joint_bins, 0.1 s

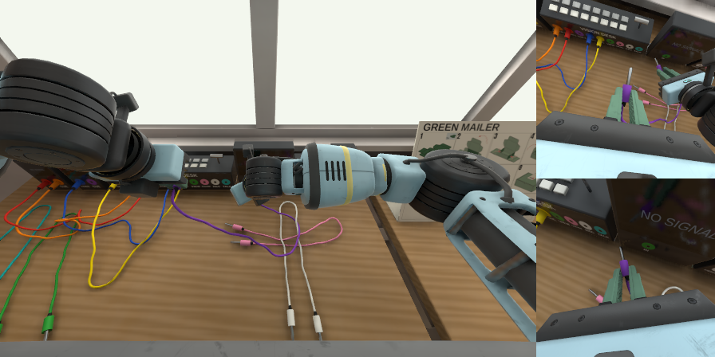R joints 108 13 -93 101 48 -73 62, 538 55 91, 54 23 -81, 51 -85 10, 13. L joints 151 48 -108 135 85 -78 87, 435 182 241, 47 0 -88, 0 -100 1, 13. Torso joints 416. Base. Head 0 46. Camera 190 0 504, 70 0 -72, 0 -100 0

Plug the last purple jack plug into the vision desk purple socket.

128 116 131 119 130 114 148 1 126 143 135 125 129 122 110 0 128 128 128 128 128 128
